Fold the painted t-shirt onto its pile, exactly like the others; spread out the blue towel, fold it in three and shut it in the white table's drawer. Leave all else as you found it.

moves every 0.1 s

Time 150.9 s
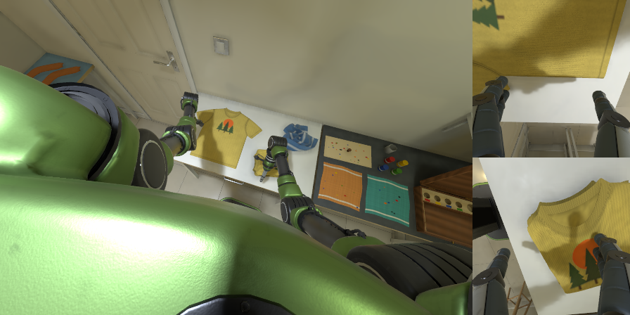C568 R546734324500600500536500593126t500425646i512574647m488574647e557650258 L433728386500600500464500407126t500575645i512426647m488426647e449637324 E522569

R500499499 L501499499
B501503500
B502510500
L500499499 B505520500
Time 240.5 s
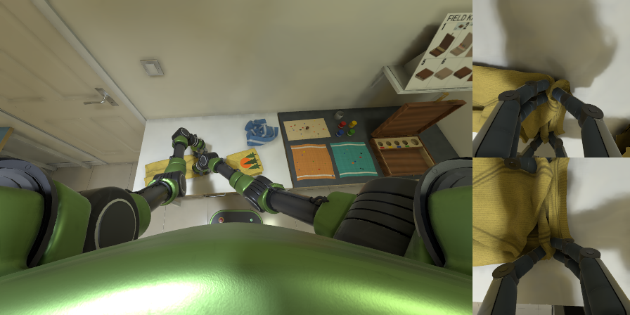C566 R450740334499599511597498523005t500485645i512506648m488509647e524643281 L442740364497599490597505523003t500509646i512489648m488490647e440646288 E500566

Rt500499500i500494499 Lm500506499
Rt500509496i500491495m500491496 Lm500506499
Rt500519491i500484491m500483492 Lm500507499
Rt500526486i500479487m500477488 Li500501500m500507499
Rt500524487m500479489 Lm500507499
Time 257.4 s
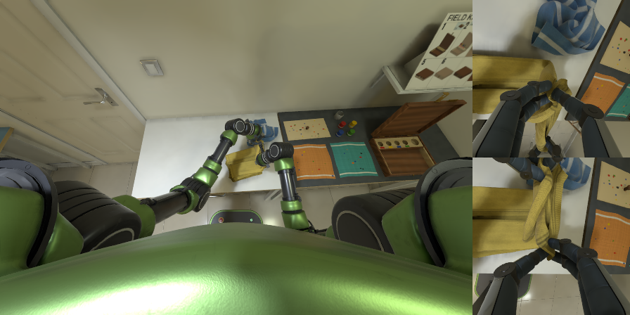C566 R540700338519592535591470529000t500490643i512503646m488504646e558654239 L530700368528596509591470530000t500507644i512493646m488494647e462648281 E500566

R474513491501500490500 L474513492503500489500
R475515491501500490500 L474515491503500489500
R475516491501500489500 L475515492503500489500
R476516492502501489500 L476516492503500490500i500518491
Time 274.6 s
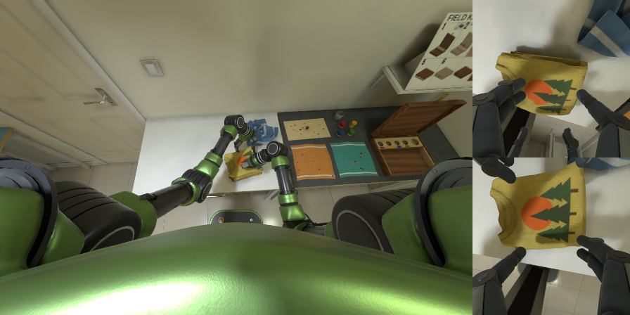C566 R523712335489598516595505531079t500451645i512547647m488548647e557654246 L515712363499599485595506531079t500549645i512453646m488452647e464645288 E500566

R494526501503500496500 L498526496501500494500
R496525501503500496500 L498525497501500495500
R497522500502500497500 L499522498
R499520499 L499520498500500498500
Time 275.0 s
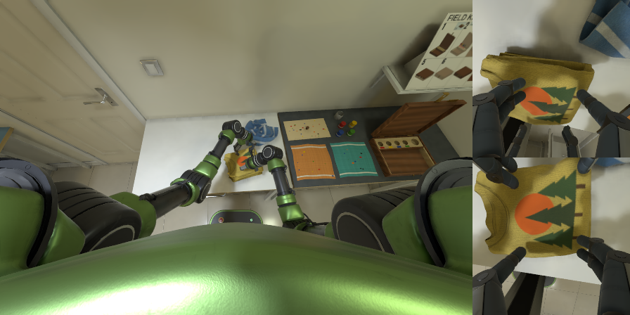C566 R522720335493598518595501531079t500451645i512547647m488548647e558654246 L515720362504599485595501531079t500549645i512453646m488452647e463645287 E500566

R500518499 L499518499
R500517499 L499517499
R500515499 L500515499
R499513500 L500513499
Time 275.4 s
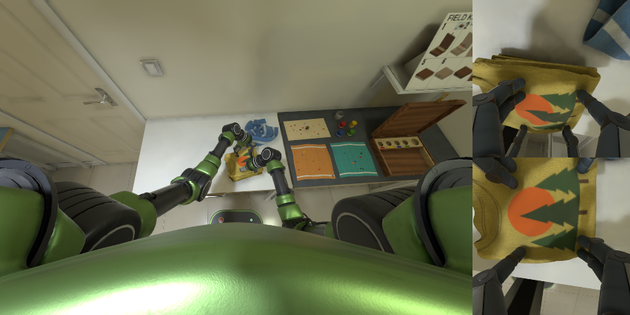C566 R522725335494598518595500531079t500451645i512547647m488548647e557655247 L514725362504599485595501531079t500549645i512453646m488452647e463644289 E500566

R499510499 L500509499
R499507499 L500507499
R500504499
R500502499
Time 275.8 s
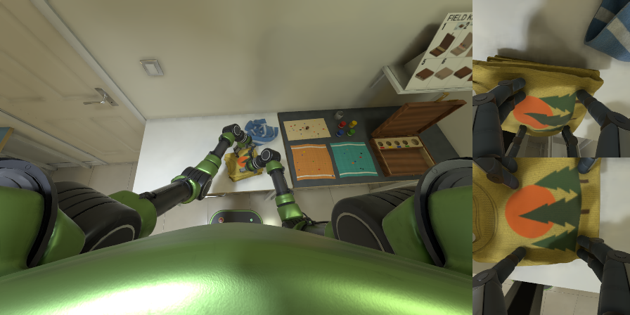C566 R522728335494598518595500531079t500451645i512547647m488548647e557655247 L515728362504599485595500531079t500549645i512452646m488452647e463644290 E500566

L499501499
hold
R501500499 L500501499
R502500499 L501500500
R504500500 L502500500
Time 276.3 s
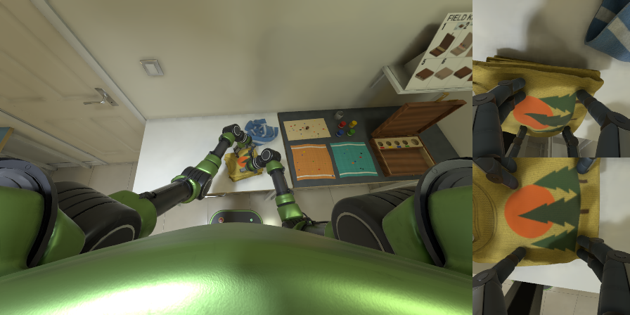C566 R523728335494598518595500531079t500451645i512547647m488547647e557655247 L515728363504599485595500531079t500549645i512452646m488452647e464644290 E500566

R505500500 L503500500t500500501
R507500500 L504500500
R508500500 L505500501
R508500500t500500501 L505499501
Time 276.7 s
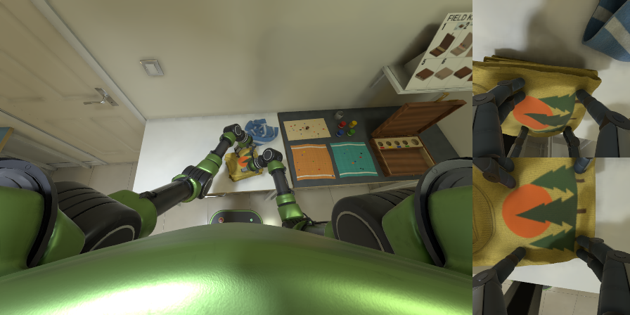C566 R525728336494598518595500531079t500451645i512547647m488547647e557655247 L516728363504599485595501531079t500548646i512452646m488452647e464643291 E500566

R507500501 L504499501
R506500501 L503499500i500501501m500501500
R504500500t500501500m500501500 L502500500
Lt500501499
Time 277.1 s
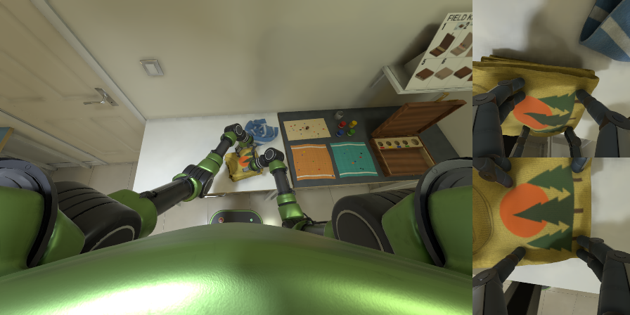C566 R527728336494598518595500531079t500451646i512547647m488547647e557655247 L517728363504599485595501531079t500548646i512451647m488452647e465643292 E500566

Ri500498500m500498500 Li500501500
Rt500505500i500495500m500495500 Lt500497500i500503500m500504500
Rt500506500i500494500m500494500 Lt500492500i500507500m500507500
Lt500494500i500506500m500506500
Rm500496500
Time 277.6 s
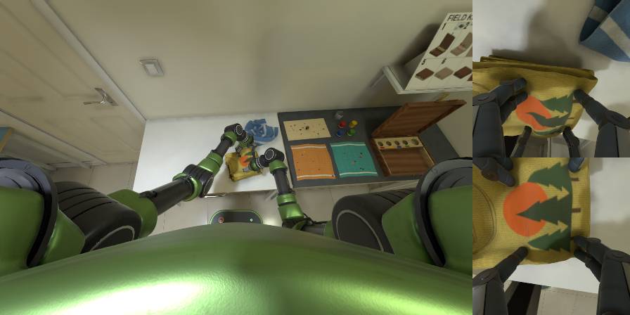C566 R527728336494598518595500531071t500454646i512543647m488543647e557655247 L517728363504599485595501531072t500544646i512454647m488456647e465642292 E500566

Ri500498500 Lt500498500i500504500m500504500
Ri500498500m500497500
hold
hold
hold
hold
hold
Rm500499500
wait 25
R501500500 L501500499
Rt500499500i500502500m500502500 L501500500t500502500i500499500m500498500
R502500500t500494500i500507500m500507500 L502500500t500507500i500495500m500493500
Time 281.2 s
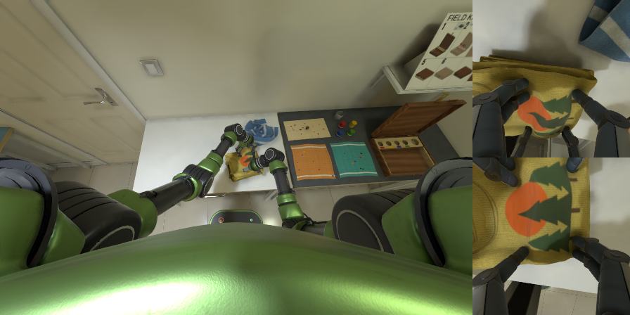C566 R527728336494598518595500531068t500456646i512540647m488541647e557655247 L517728363504599485595501531067t500542646i512457647m488459647e465642292 E500566

R502500500t500491500i500512500m500511500 L502500500t500511500i500491500m500489500
R503500500t500491500i500511500m500511500 L503500500t500511500i500491500m500489500
R503500500t500493500m500510500 Lt500509500i500492500m500491500
R503500500t500495499m500508499 L502500500t500507499i500494499m500493499
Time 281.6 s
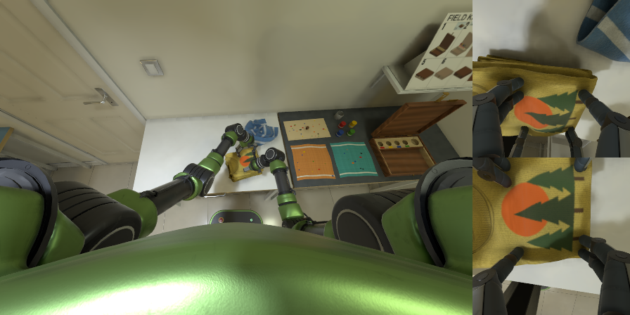C566 R528728336494598518595500531087t500447646i512551647m488551647e557655247 L518728364504599485595501531087t500553646i512449647m488448647e466642293 E500566

R502500500 L502500500i500495499
Rm500504499 Li500496499
Rt500502500i500499500m500498500 Lt500501500m500498500
Rt500507501i500496500m500493501 L500499499t500499501i500499500m500501501
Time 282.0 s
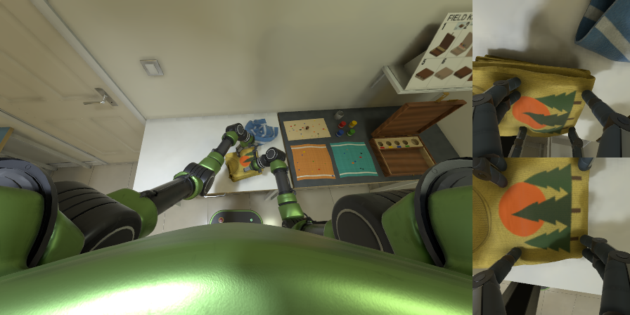C566 R528728336494598518595500531093t500444645i512552647m488556646e557655248 L519728364504599485595501531095t500557645i512446646m488444646e466642293 E500566

Rt500509501i500494500m500491501 Lt500494501i500504501m500505501
Rt500506501 Lt500490501i500507501m500508501
Rt500504500 Lt500486501i500510501m500511501
Ri500498500m500497500 Lt500489500i500509500m500509500
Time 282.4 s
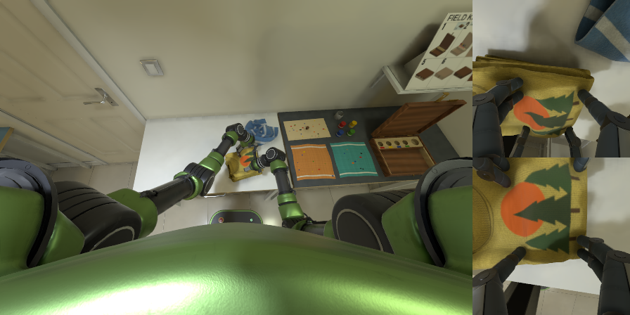C566 R528728336494598518595500531079t500451646i512547647m488548647e557655248 L519728364504599485595501531081t500549646i512450647m488450647e466642293 E500566

Rm500498500 Lt500494500
Lt500497499i500506499m500505499
R500499499i500499500 L500499499t500498499m500505499
R500497499 L500497499i500504500m500504500
R500493499 L500493499t500498500i500504500m500503500
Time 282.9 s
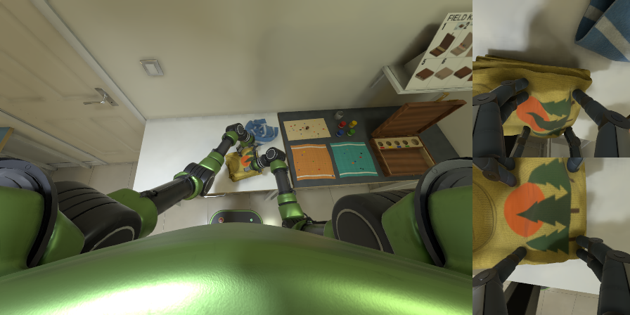C566 R528728336494598518595500531077t500452646i512546647m488547647e557655248 L519728364504599485595501531067t500542645i512457646m488458646e466642293 E500566

R500488499 L499488499m500503500
R500483499 L499483499
R500479499 L499479499i500502500
R500476499 L499476500t500499500
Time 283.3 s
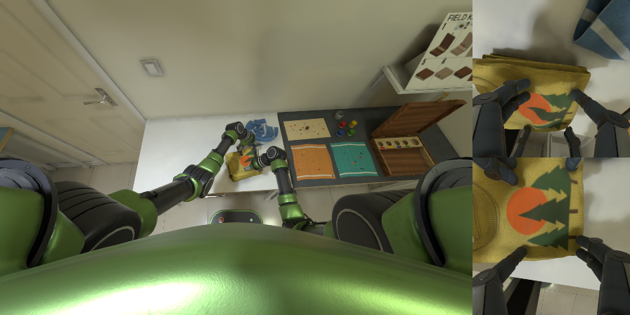C566 R528724336494598518595500531077t500453646i512546647m488546647e557655246 L519724364504599485595500531063t500541645i512460646m488460646e465643291 E500566

R500475499t500493500i500507500m500506500 L499475500t500509500i500492500m500492500
R501477500 L498477502t500514500i500487500m500487500
R502484500 L498484502
Lt500507500
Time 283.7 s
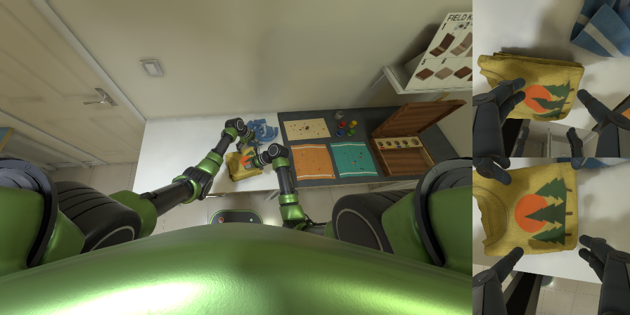C566 R529717336494598518595500531087t500447646i512551647m488551647e557654246 L518717364504599485595500531080t500550646i512452647m488452647e464644290 E500566

L499496500m500497500
hold
Li500499500
Rt500501500i500498500m500498500 Lt500498500i500503500m500503500
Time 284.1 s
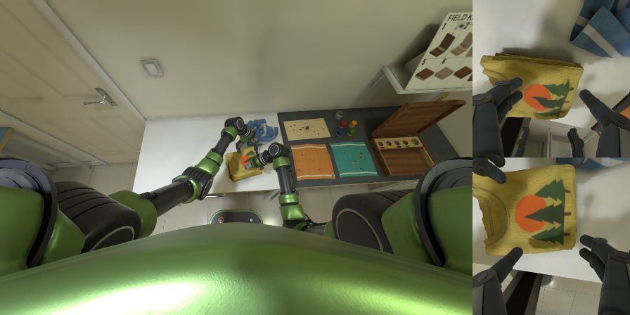C566 R529716336494598518595500531089t500446646i512552647m488552647e557654246 L518716365504599485595501531089t500554646i512448646m488447646e464644290 E500566

Rt500510500i500490500m500490500 L499499500501500500500t500490500i500511500m500512500
R499500501499500500500t500511500i500489500m500489500 L497497501t500488500i500512500m500512500
R497500503498500499500t500511500i500489500m500489500 L495495503503499501500t500489500i500512500m500512500
R496500506496500498500t500511500i500489500m500488500 L492492506505498501500t500495500i500505500m500505500
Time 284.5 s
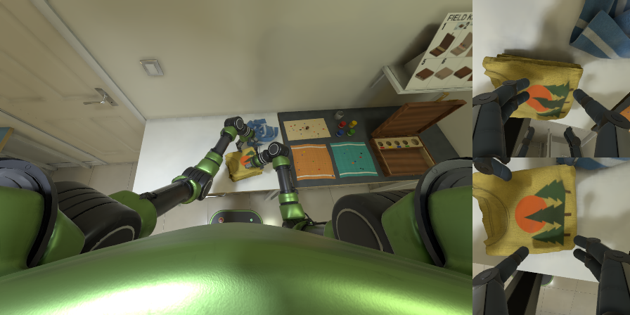C566 R529716337494598517595500531067t500457646i512541647m488541647e557655247 L517715366504599487595500531065t500542646i512460646m488460646e464644290 E500566

R495500509494500498500t500511500i500488500m500488500 L489489509507497502500t500496500i500504500m500504500
R494500510493500498500t500512500i500488500m500488500 L486487512509497502500t500495499i500503500m500504500
R494500512492500497500t500512500i500488500m500488500 L485485514510497502500t500499500i500501500m500502500
R494501511492500497500t500512500i500488500m500489500 L485485515511496502500t500499500
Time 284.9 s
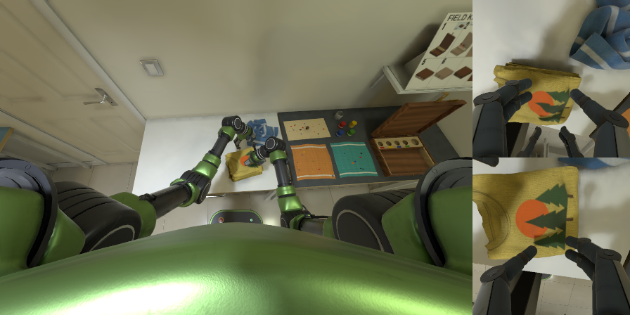C566 R527716340497600509595500531040t500471646i512528647m488527647e556655254 L513711370502600496594499534059t500539645i512462647m488463646e462645287 E500566

R494501511493500497500t500507498i500494499m500494499 L485486515510496502500
R494501510495500498500t500503500m500498500 L486487516509496501500
R495501509497500499500t500507498i500495498m500495498 L486488516507496499500
R496501508t500514496i500489497m500489497 L487489516506496498500
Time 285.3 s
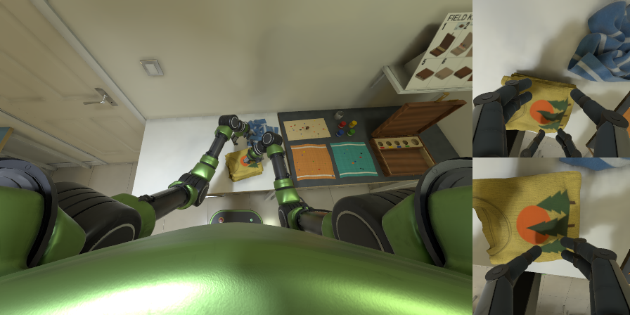C566 R526717343499600504595500531029t500477645i512523646m488523646e555654261 L510708374501600505592497538059t500539646i512462646m488463646e460647285 E500566

R497502508t500501500i500500501m500499500 L488489516505496497500
R497502507i500502501m500502501 L488489516505496497500
R497503506 L489490516505496497500
R497502506 L490491516505496498500
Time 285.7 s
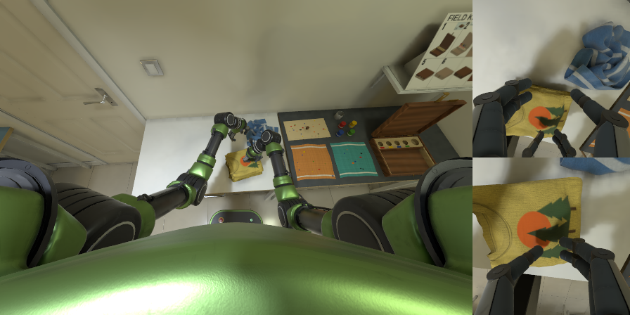C566 R525718346499600503595500531025t500478645i512521646m488521646e555654264 L505704381504599511590491542059t500539646i512462646m488463646e459647285 E500566

R497502505 L491492514505496498500
R498502503 L493494512504497498500
R499502502 L495496508503497498500
L497497506502498499500
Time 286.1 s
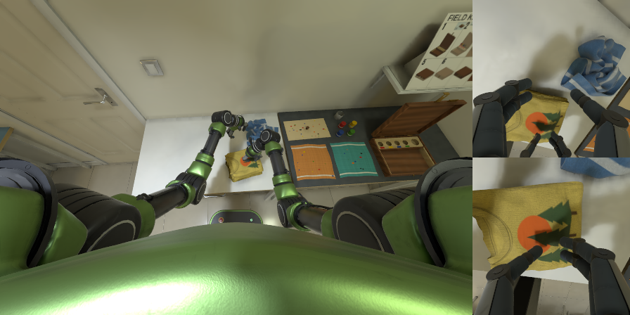C566 R524719347499600503595500531026t500478645i512521646m488521646e555653266 L503703384506599515589488545059t500539646i512462646m488463646e458647285 E500566

R500502500
R500503499
R500506499 L499499499501500500500
R500509499
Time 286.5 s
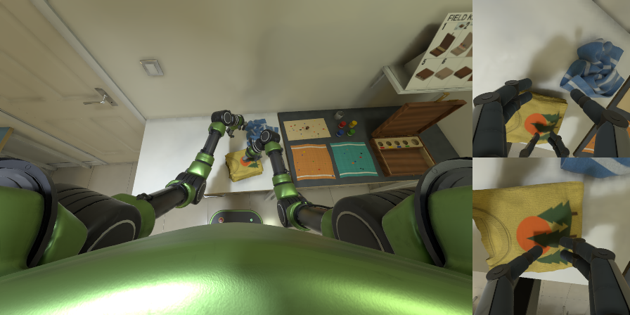C566 R524720347499600503595500531026t500478645i512521646m488521646e554653266 L503702385506599516588487545059t500539646i512462646m488463646e458646286 E500566

R500513499
R500514499
R500515499
R500514500
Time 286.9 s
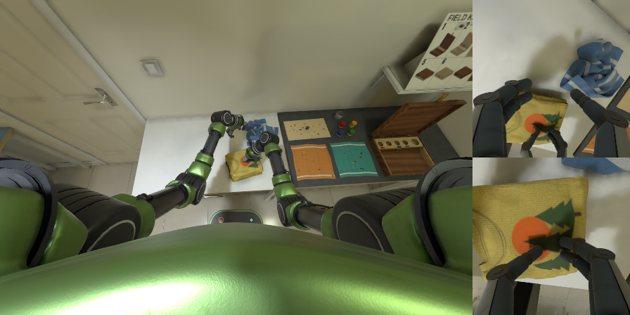C566 R524725347499600503595500531026t500478645i512521646m488521646e554653267 L503702385506598516588487545059t500539646i512462646m488463646e458647285 E500566

R500512499
R499509499
hold
hold
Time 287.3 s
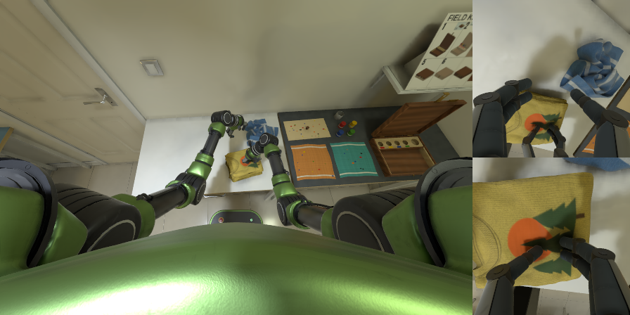C566 R524727347499600503595500531026t500478645i512521646m488521646e554653267 L503702385506598516588487545059t500539646i512462646m488463646e458647285 E500566

R500501499
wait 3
R500496499t500492501i500507501m500508501
R500492499t500491501m500509501
R500485499t500490500i500506500m500510500
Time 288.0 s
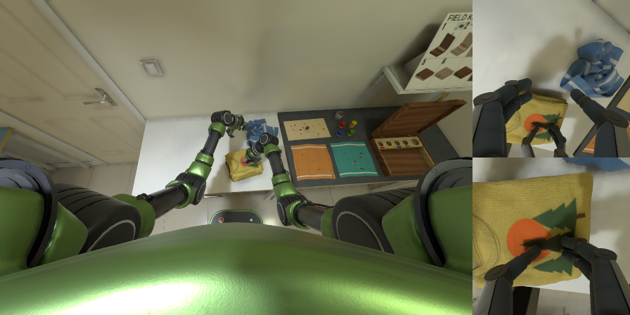C566 R524727347499600503595500531035t500473646i512525647m488525647e554653267 L503702385506598516588487545059t500539646i512462646m488463646e458647285 E500566

R500480500t500494500m500507500
R500476500t500500499m500501500
R500475499m500498500
R500478499t500503500m500497500
